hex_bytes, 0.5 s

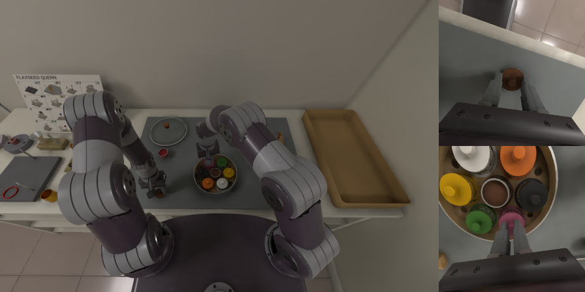R -50 718 425, 0 100 1, -97 0 -25, 13. L -268 752 283, 1 99 -13, -99 0 -12, 38. Base. Head 0 55. Camera 792, 0 82 58, 100 0 0

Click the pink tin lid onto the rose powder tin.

7EE806771800800800FF27EA80480780080080098C800800800800800
